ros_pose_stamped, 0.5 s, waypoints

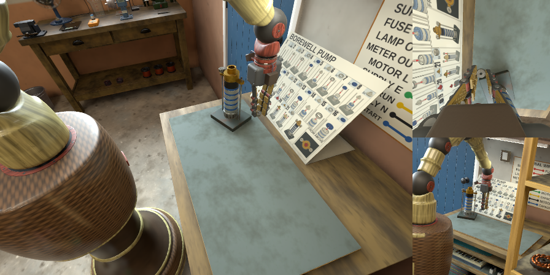R 675 -191 96, 1 0 -100, -98 18 -1, 22. Base. Camera 218 -561 555, 36 59 -72, 81 -58 -8
pose: {position: {x: 0.6745, y: -0.1912, z: 0.0956}, orientation: {x: -0.640, y: 0.769, z: -0.003, w: 0.004}}
gripper: {position: 0.0220}
base: {forward: 0.0000, left: 0.0000, turn_left: 0.000}

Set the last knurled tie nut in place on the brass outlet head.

pose: {position: {x: 0.6560, y: -0.1655, z: 0.2256}, orientation: {x: -0.671, y: 0.741, z: -0.001, w: 0.002}}
gripper: {position: 0.0171}
